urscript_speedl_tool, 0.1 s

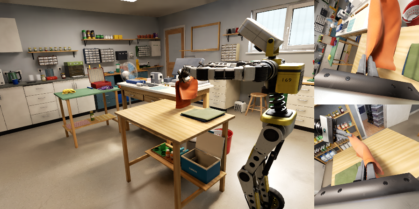R 343 247 1735, -80 46 -38, -38 9 92, 4. L 193 247 1592, -16 55 82, 44 78 -44, 6. Base. Camera 549, -1 27 96, 100 5 0

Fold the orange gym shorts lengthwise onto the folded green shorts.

speedl(in_tool([-0.033, -0.017, 0.012, 0.01, 0.22, 0.05]), a=5) # right
rq_move(252) # right
speedl(in_tool([-0.001, -0.006, 0.003, -0.09, 0.03, 0.23]), a=5) # left
rq_move(242) # left
set_base([0.000, 0.000, 0.00])
